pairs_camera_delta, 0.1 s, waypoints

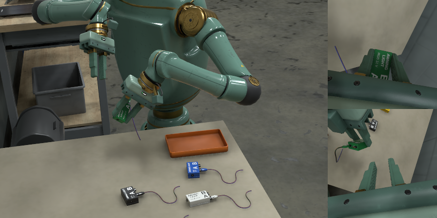R -198 -105 1652, 6 97 -22, -59 -15 -80, 26. L -128 20 1649, -62 72 32, -77 -46 -45, 34. Camera 939, -4 -89 -46

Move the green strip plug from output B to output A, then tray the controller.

R: position x=+0 y=+0 z=-1 rotation rx=+0.5 ry=-0.3 rz=-0.5 | L: position x=+16 y=-9 z=+1 rotation rx=-3.1 ry=+3.9 rz=+1.5 grip=-10
